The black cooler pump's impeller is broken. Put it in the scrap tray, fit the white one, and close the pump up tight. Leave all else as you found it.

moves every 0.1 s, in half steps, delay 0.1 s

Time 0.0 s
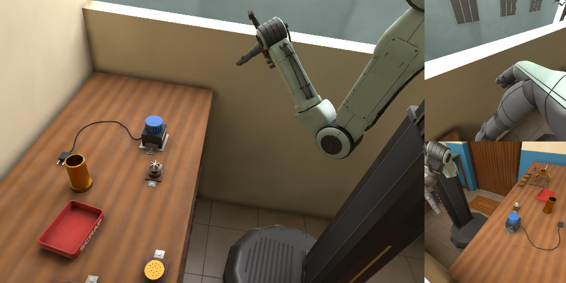C543 R555620499465579549584504554115t519487648i527625649m505626650r484626645e603623401

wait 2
Ri501500500m501500500r500488501
Ri502500500m502500500r500451492
Ri503500500m502500500r502430465
Rm502500500r503442438
Rr503474446
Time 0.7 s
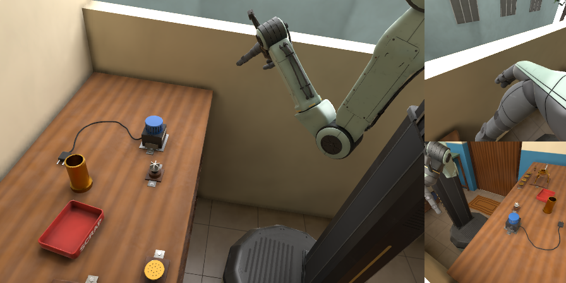C543 R555620499465579549584504554115t519487648i529625649m507626650r483575635e603623401

Rr501495471
hold
Ri500499500
R486502491500498500500t500504501i500494501m500496500
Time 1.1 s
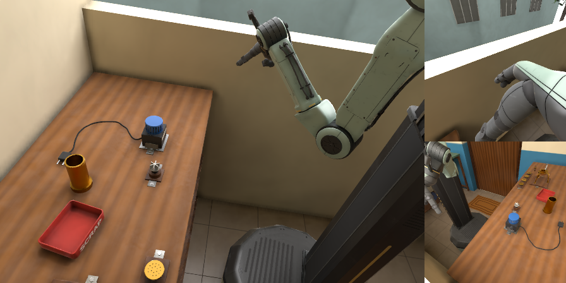C543 R555620499465579549584504554115t519487647i530625649m508626650r487548581e603623401

R465506475500494498500t500507501i500491501m500493500
R442512456498490496500t500510501i500489500m500490500
R422516443498484494500t500510500i500490500m500490500
R410518435498478492500t500510500i500490500m500489500
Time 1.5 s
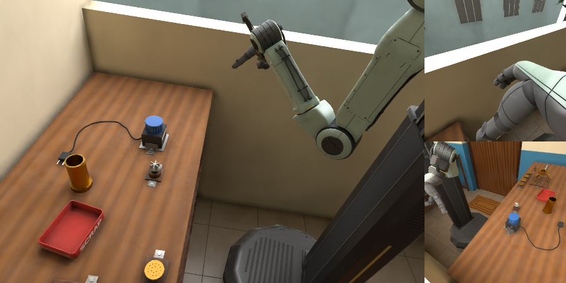C543 R548622494464580548582502558103t520494649i530615650m508619650r487548580e603623400

R405518431498476492500t500510500i500490500m500489500
R403518432498472494500t500510500i500496500m500489500
R403518432496468494500t500505500i500496500m500495500
R403518430496468494500t500504500m500496500
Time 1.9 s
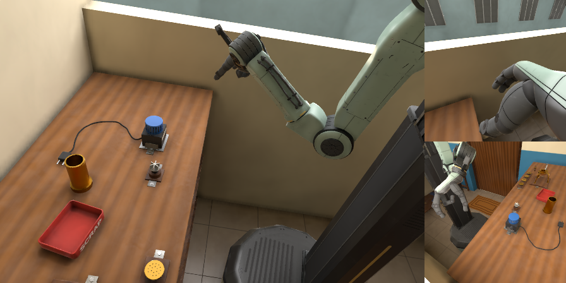C543 R527626479461583541571498571077t520507649i530603650m508604650r487548580e599623400

R403518430496466494500t500503500r500500499
R403518432498466494500t500513500i500494500m500493499r500500497
R403518432498466496500t500501500i501499500m500499500r500500499
R403518432498468498500m500501500r500500501
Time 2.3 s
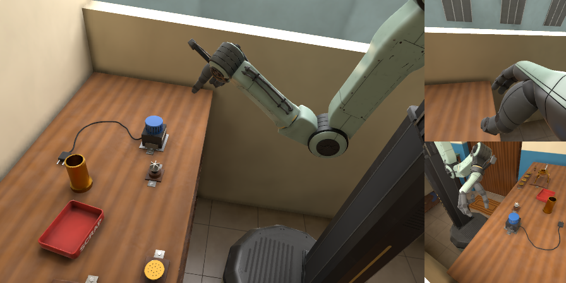C543 R506630463458586530551496586067t520514649i530600650m508599650r487548579e593622400

R403518432498470500500
R405520431498474500500i500501500
R412522435498478500500
R430526451498482500500
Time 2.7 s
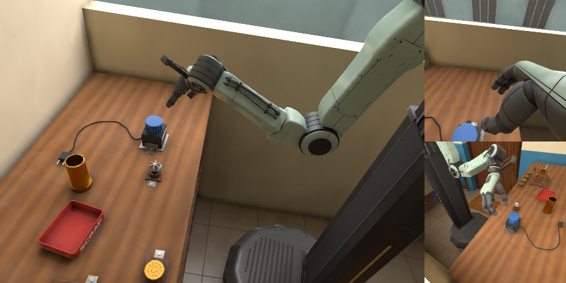C543 R485635447454587520532495595069t520512649i531600650m508600650r487548580e585620398

R453528468498488502500
R475520483500494502500
R492508492
hold
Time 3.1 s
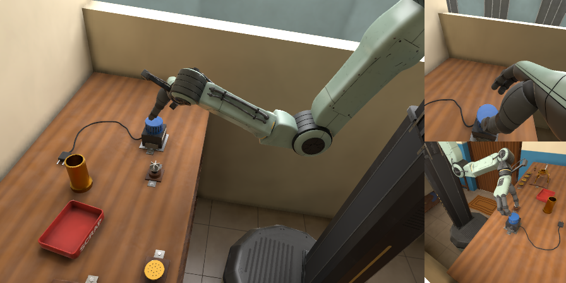C543 R474640439453587516524495597069t520512649i531600650m508600650r487548580e580619397

hold
R498506502
R492530502498498500500
R486554503
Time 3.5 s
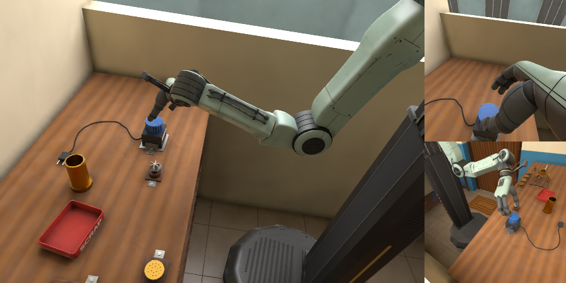C543 R473641439453587515523495597069t520512649i531600650m508600650r487548580e580619397

R490560502
R496554500
R500540498
R502524498
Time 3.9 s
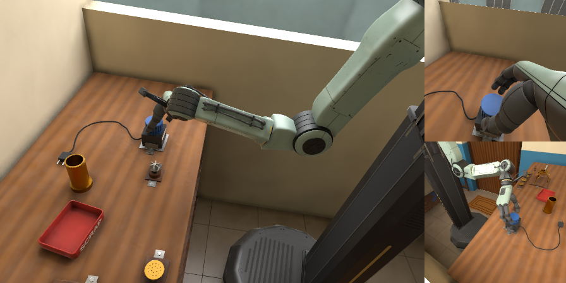C543 R471654439453587515523496597069t520512649i531600650m508600650r487548580e580619397

hold
R500502500
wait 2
Rt500502500i500499500m500498500
R500500502t500505500i500495500m500495500
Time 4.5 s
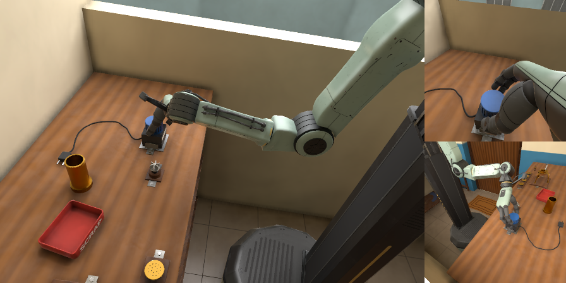C543 R471656439453587514522496597069t520512649i531600650m508600650r487548580e581619397

hold
Rt500505500i500495500m500495500
Rt500504500i500495500m500495500
Rt500504500i500495500m500495500
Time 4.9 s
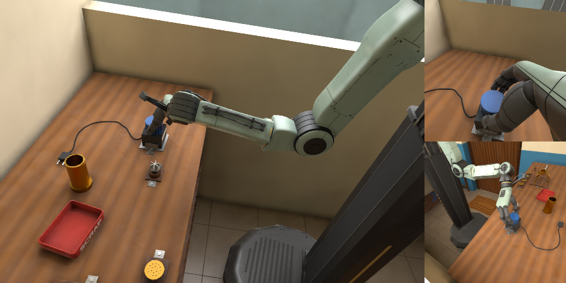C543 R471656439453587514522496597058t520517649i531594650m508594650r487548580e581619397

Rt500504500i500494500m500495500
Rt500505499i499497499m500498499
Rt501520497i499491499m500491498r500501497
Rt502534492i498484497m500485496r500500496
R500498500t503538490i498481496m500483495
R500488500t503538489i498479495m499481494r500500497
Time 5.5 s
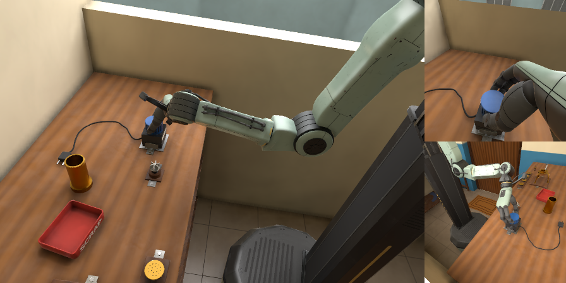C543 R471656439453587514522496597051t520521649i531591650m508591650r487549577e581619397

R500478500r500500497
R502470500r500500497
R504468500m500481494r500501497
R518464505r500501497
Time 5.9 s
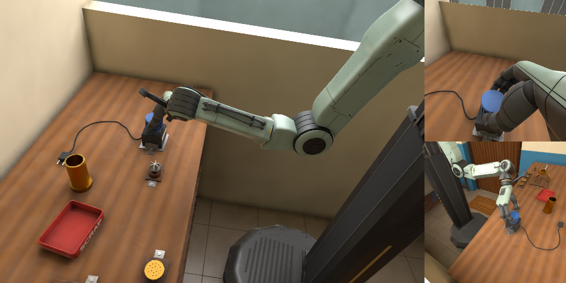C543 R471652439452587514522496597050t520522648i531590650m507591649r487548574e580619397

R538466511500502498500
R567492518500506498500r500501497
R587526523498510496500
R585560521498510496500
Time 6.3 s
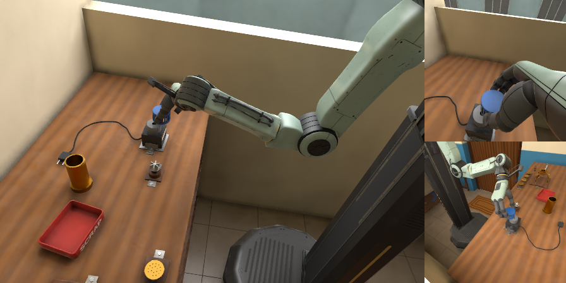C543 R480646441454587515524496597050t520521648i531590650m507591649r487550570e586621397

R565578516500510496500r500501498
R538584511500508496500
R516574505500506496500
R506554500
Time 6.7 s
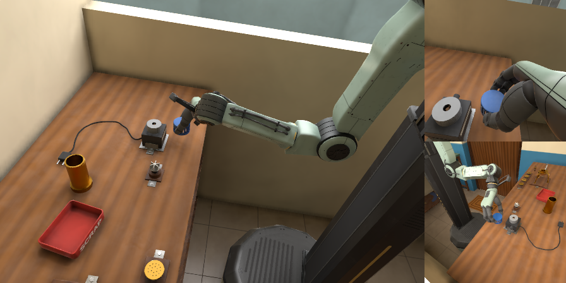C543 R494662445457589517531496595050t520521648i531590650m507591649r487551567e598623397

R502534498
R502516500
R500504500
hold
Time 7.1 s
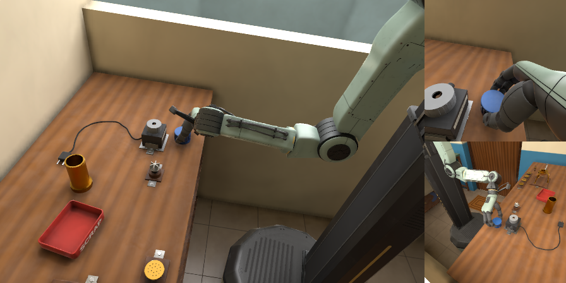C543 R495670445458589518532496595050t520521648i531590650m507591649r487551567e599623397

hold
Rt502529493i498484497m500485496
R500498500500498500500t500510499i499495499m500495499
R500498500500496500500t500499500i500501500m500501500
hold
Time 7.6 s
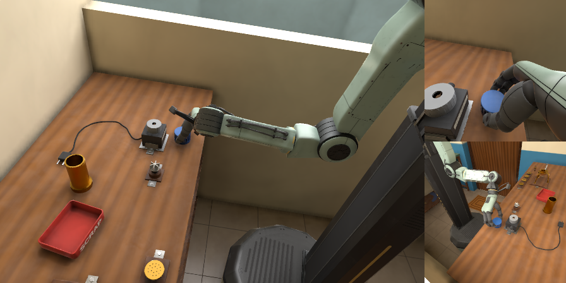C543 R495670445458589518531496595051t520521649i531590650m507591650r487551567e599623397

R502500502500498500500i500501500m500501500
R500500502500496500500t501500500i500501500m500501500
R500498500500496500500t500498500i500503500m500503500
R500498500500496500500t500493500i500507500m500507500r500499504
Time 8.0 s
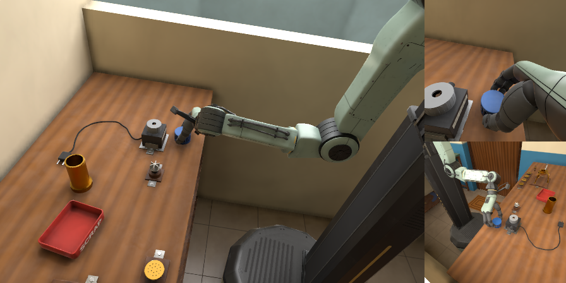C543 R495670445458589516529496596055t520519649i531593650m508593650r487551567e600623397

Rt500494500r500497507
R500496500500498500500t500497500i500503500m500503500r500498509
R500474500t500501500i500499500m501499500r500499507
R498448500498500498500r500500505
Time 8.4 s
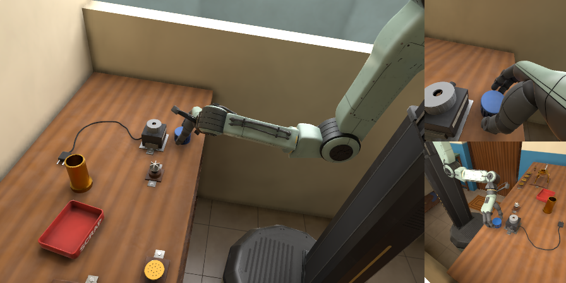C543 R495670445458589516527496596067t520513649i531599650m508599650r487549574e601623397

R488422498494502488500r500500503
R474410495489506478500
R454430492487508472500
R438460490487508468500
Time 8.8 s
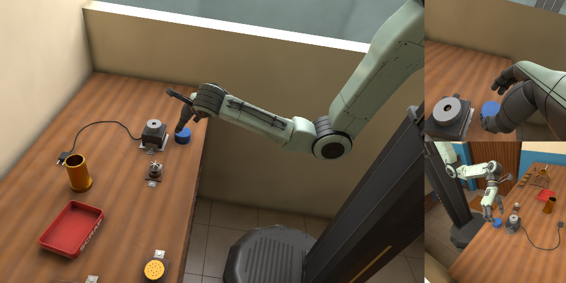C543 R493654445465593512529498596064t520514649i531598650m509598650r487549579e592622398

R432472489487508468500
R435484486489508472500
R439500486491508478500
R442508488491506480500
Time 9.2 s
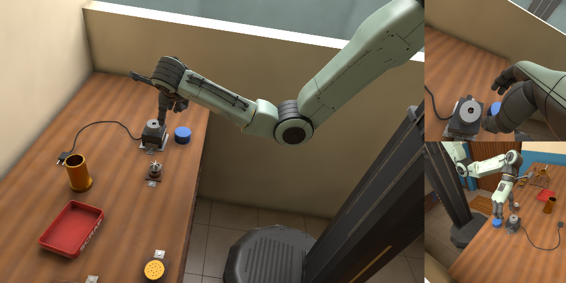C543 R480648442487599505534500594064t520514649i531598650m509598650r487549579e564613400

R450516490491504482500
R470532495496502490500
R490542498498502496500
R500534500
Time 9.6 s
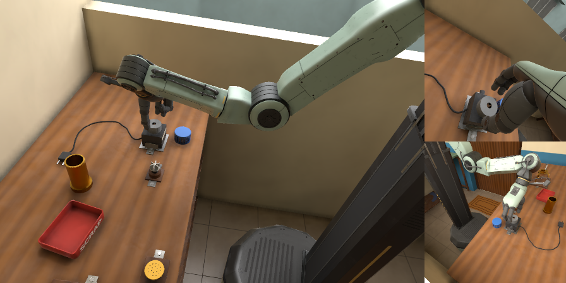C543 R470653439500600500538500592064t520514649i531598650m509598650r487549579e548604401

R502520500
R502510500
hold
hold
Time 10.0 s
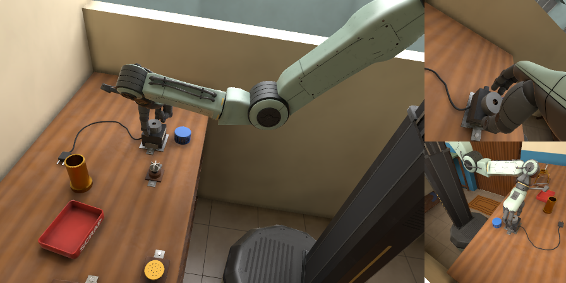C543 R470658439500600500539500592064t520514649i531598650m509598650r487549579e548603401

R500500500
Rt500502500i500497500m500498500
R500500500500498500500t500505500i500495500m500495500
Ri500495500
Rt500505500i500495500m500495500
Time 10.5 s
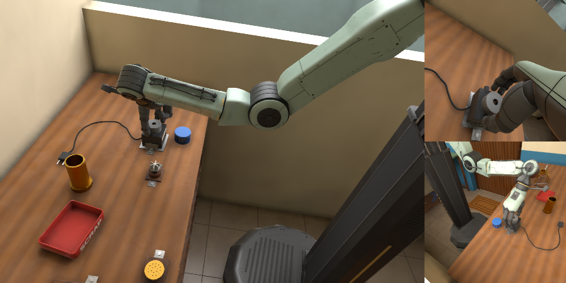C543 R470658439500600500538500593060t520516649i531595650m509596650r487549579e548604401

Rt500504500i500495500m500495500
R500500500500498500500t500504500i500495500m500495500
Rt500504500i500495500m500495500
R500500500500498500500t500504500i500495500m500495500
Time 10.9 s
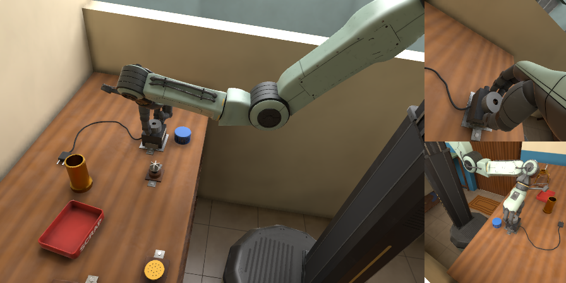C543 R470658439500600500537500593048t520522649i531588650m508589650r487549579e549604401

Rt500504500i500495500m500495500
R500498500500498500500t500501500i500498500m500499500
R500500500500496500500t501516497i499492498m499493498r500500498
Rt502530492i498486496m499487495r500500496
